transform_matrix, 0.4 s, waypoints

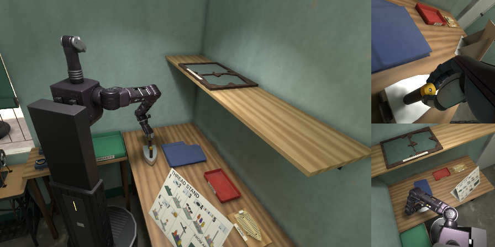R 394 -242 140, -1 0 -100, -53 -85 0, 18, tips 12 23 105, 19 54 105, 5 53 105, -8 36 48, -18 35 43. Base. Camera -794 -709 1048, 84 15 -51, 22 -97 8
matrix: 0.845 -0.534 -0.007 0.394 -0.534 -0.845 0.001 -0.242 -0.007 0.003 -1.000 0.140; gripper: 0.018; thumb: 0.012 0.023 0.105; index: 0.019 0.054 0.105; middle: 0.005 0.053 0.105; ring: -0.008 0.036 0.048; little: -0.018 0.035 0.043
base: 0.000 0.000 0.000

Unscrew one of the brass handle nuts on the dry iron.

matrix: 0.737 -0.676 0.003 0.395 -0.676 -0.737 0.003 -0.243 0.000 -0.005 -1.000 0.141; gripper: 0.021; thumb: 0.012 0.021 0.105; index: 0.020 0.056 0.105; middle: 0.005 0.056 0.105; ring: -0.008 0.036 0.047
